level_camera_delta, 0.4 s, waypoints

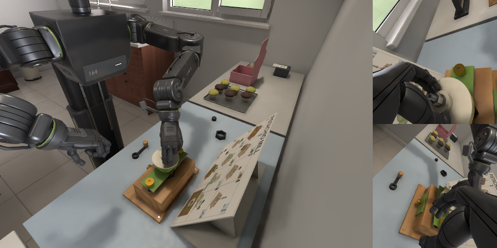R -233 362 309, 0 100 0, 73 1 68, 38, tips 13 14 104, 20 65 105, 5 65 105, -8 34 56, -18 33 50. L -46 423 379, -4 100 6, -16 -6 99, 37, tips 12 -13 104, 20 -63 105, 5 -61 105, -9 -35 48, -18 -34 44. Base. Camera 591, 2 62 79, 100 -4 0

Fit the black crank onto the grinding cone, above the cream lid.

R503554592501432500500t500500500i500499500m500500500r500501500l500500500 L522477509500500500511t500504500i500493500m500493500r500501505l500501503 B500500500
